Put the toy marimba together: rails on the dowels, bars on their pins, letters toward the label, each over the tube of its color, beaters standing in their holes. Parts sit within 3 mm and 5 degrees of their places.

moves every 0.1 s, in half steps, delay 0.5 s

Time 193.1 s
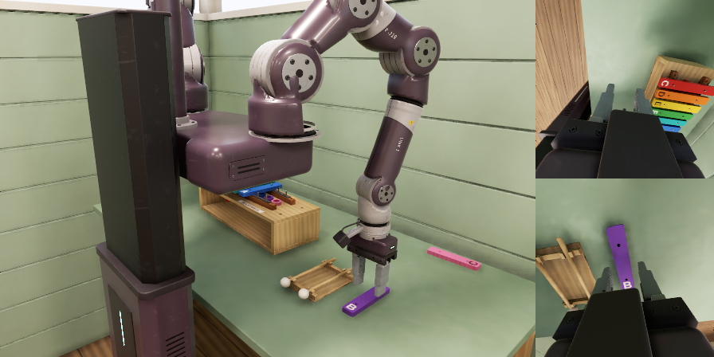C517 R553626446500600500566500425046e565500452 L419573564500600500581500559038e427450543

R499530501
R500518500
hold
hold
R499498499501500501460
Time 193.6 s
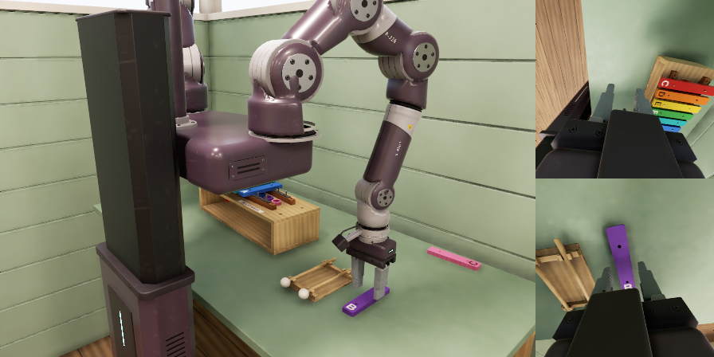C517 R553631447500600500566500425046e565505453 L419573564500600500581500559038e427450543

R499498499501500501460
R501498499500500500460
R501500499500500500490
R500500500500500500490
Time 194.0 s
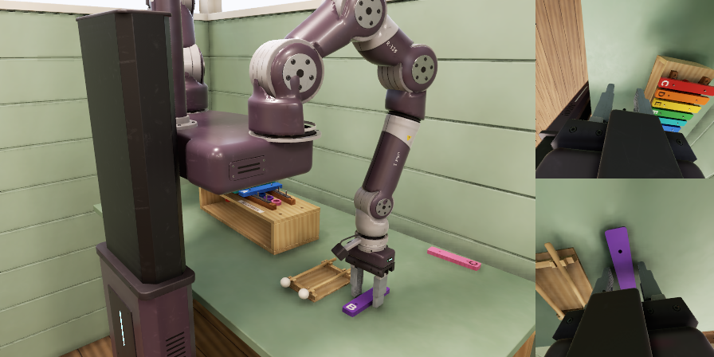C517 R553633447500600500566500425046e565507453 L419573564500600500581500559038e427450543

R499498499500500500490
hold
hold
hold
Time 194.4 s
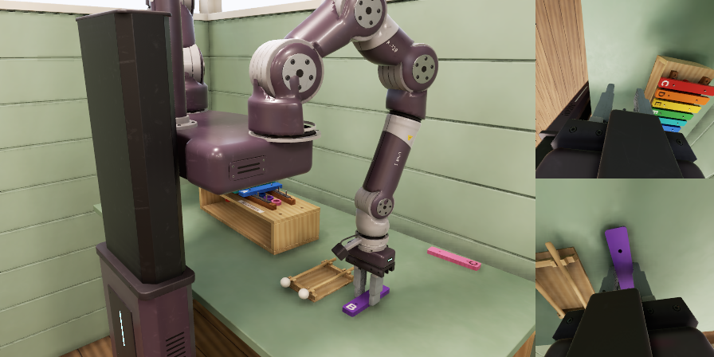C517 R553633447500600500566500425028e565507452 L419573564500600500581500559038e427450543

hold
R499486499
R499472501
R490462515
R478454535
R466452557500502500500
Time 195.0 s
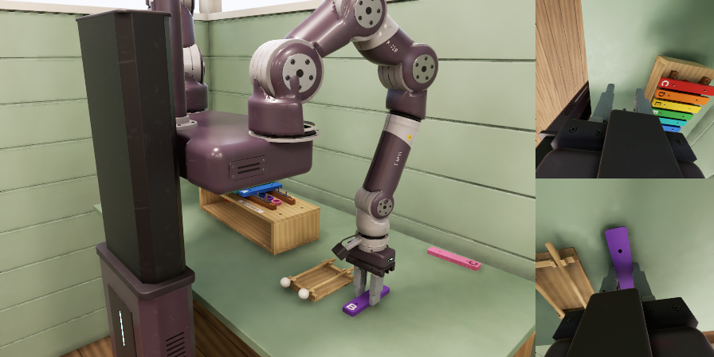C517 R553633447500600500566500425028e565507452 L419573564500600500581500559038e427450543

R456456575
R452460585501502501500
R450464587503502503500
R450466587503502503500
